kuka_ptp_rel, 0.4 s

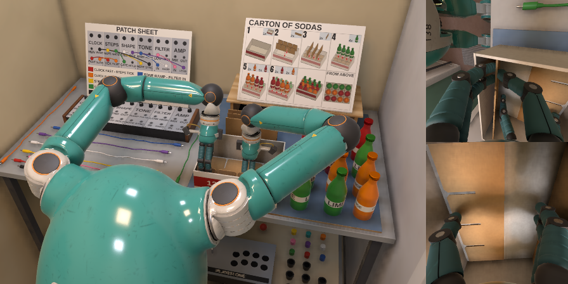R joints 123 78 -100 118 -79 73 60, 449 -221 41, -3 -1 -100, -100 -3 3, 126, tips 0 -72 147, 12 72 147, -12 73 147. L joints 125 27 -80 84 -57 89 84, 374 -93 107, -38 -1 -93, 93 1 -38, 0, tips 0 7 145, 12 -7 146, -12 -7 146. Torso joints 391. Base. Camera -503 -353 955, 75 20 -63, 25 -97 -2

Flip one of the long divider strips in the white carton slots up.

R: PTP_REL {A1 -0.30, A2 -0.22, A3 -0.08, A4 -0.28, A5 -0.22, A6 -0.24, A7 -0.09}
R: SET_thumb({thumb_x 0.0, thumb_y -1.0, thumb_z 0.0})
